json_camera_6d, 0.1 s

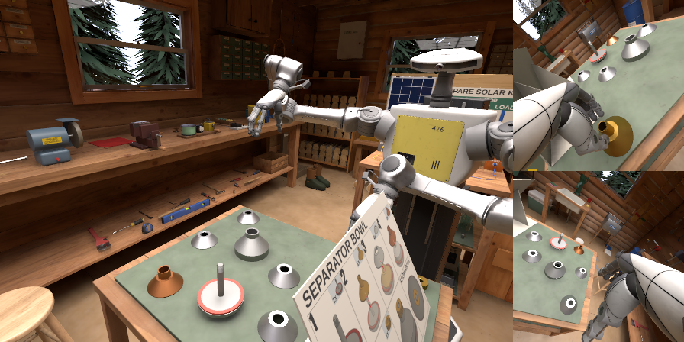R 44 -143 944, -2 94 33, -79 19 -58, 104, tips 9 -10 133, 25 112 135, 7 113 135, -11 113 131. L 302 206 772, -2 94 34, 79 -19 58, 36, tips 14 -25 134, 25 -76 135, 6 -77 135, -11 -77 131. Base. Camera 525, 2 -94 -33
{"right": {"position": [0.044, -0.143, 0.944], "rotation": [0.614, 0.274, -0.740, -0.789, 0.190, -0.584], "gripper": 0.104, "thumb": [0.009, -0.010, 0.133], "index": [0.025, 0.112, 0.135], "middle": [0.007, 0.113, 0.135], "ring": [-0.011, 0.113, 0.131]}, "left": {"position": [0.302, 0.206, 0.772], "rotation": [-0.613, -0.278, 0.740, 0.790, -0.188, 0.584], "gripper": 0.036, "thumb": [0.014, -0.025, 0.134], "index": [0.025, -0.076, 0.135], "middle": [0.006, -0.077, 0.135], "ring": [-0.011, -0.077, 0.131]}, "base": [0.000, 0.000, 0.000]}

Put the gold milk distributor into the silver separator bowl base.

{"right": {"position": [0.045, -0.143, 0.944], "rotation": [0.614, 0.275, -0.740, -0.789, 0.189, -0.585], "gripper": 0.104, "thumb": [0.009, -0.010, 0.133], "index": [0.025, 0.112, 0.135], "middle": [0.007, 0.113, 0.135], "ring": [-0.011, 0.113, 0.131]}, "left": {"position": [0.301, 0.217, 0.776], "rotation": [-0.614, -0.278, 0.739, 0.789, -0.188, 0.585], "gripper": 0.035, "thumb": [0.015, -0.025, 0.134], "index": [0.025, -0.075, 0.135], "middle": [0.006, -0.077, 0.135], "ring": [-0.011, -0.076, 0.131]}, "base": [0.000, 0.000, 0.000]}
